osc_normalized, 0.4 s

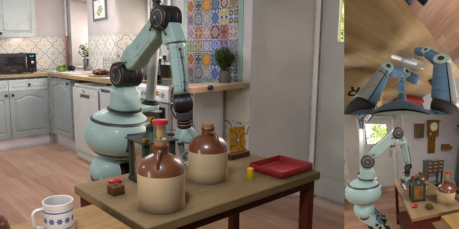R 353 11 32, -6 18 -98, -3 98 18, 55, tips 0 28 102, 34 20 147, -34 20 147. Base. Camera 1492 -1214 498, -70 70 -16, 71 71 -1

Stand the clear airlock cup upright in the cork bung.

[-0.007, 0.066, 0.027, -0.366, -0.041, 0.033, 0.23, 0.000, 0.000, -0.006, 0.000, 0.000, 0.000, 0.000, 0.000, 0.000, 0.000, 0.000, 0.000]
